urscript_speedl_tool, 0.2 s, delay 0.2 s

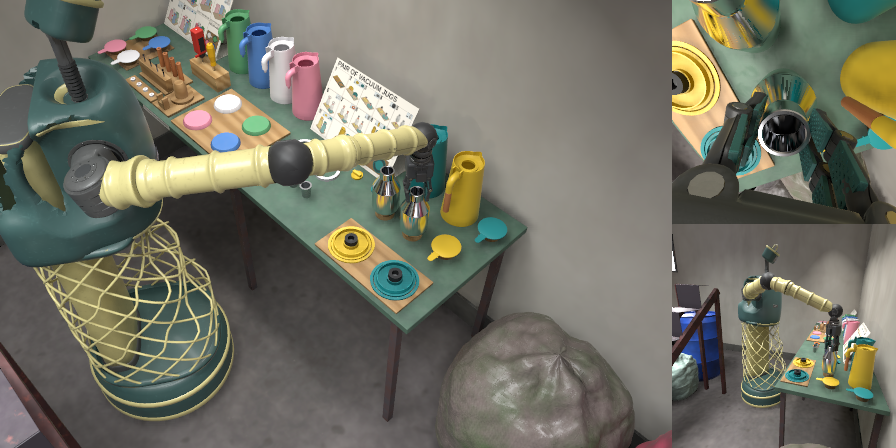R 234 1465 1428, 1 100 0, 100 -1 5, 46. Base. Camera 1665, -1 75 66, 100 1 0

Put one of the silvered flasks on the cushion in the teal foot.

speedl(in_tool([-0.032, -0.015, -0.117, 0.00, 0.00, 0.00]), a=5)
rq_move(173)
set_base([0.000, 0.000, 0.00])
